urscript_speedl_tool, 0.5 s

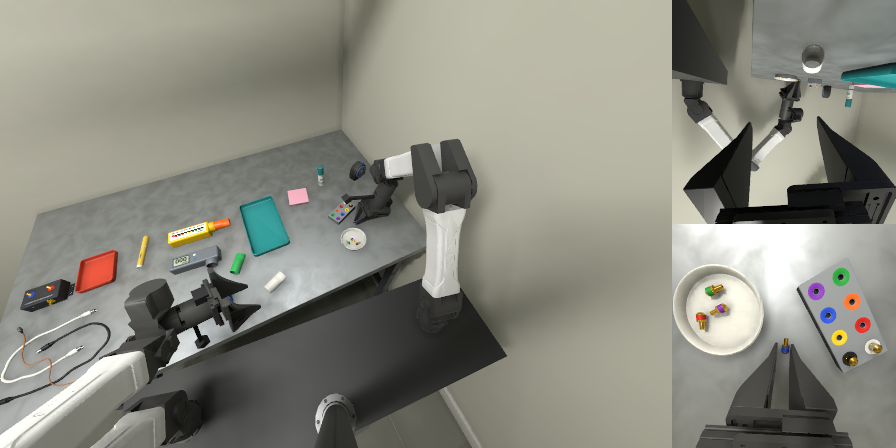R 78 681 481, -26 96 -9, -27 1 96, 15. L -223 591 172, 75 31 58, -65 20 74, 75. Camera 695, 0 83 56, 100 0 0

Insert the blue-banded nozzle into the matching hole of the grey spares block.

speedl(in_tool([-0.003, 0.006, -0.002, -0.04, 0.48, 0.02]), a=5) # right
rq_move(228) # right
speedl(in_tool([0.000, 0.000, 0.000, 0.00, 0.00, 0.00]), a=5) # left
rq_move(0) # left
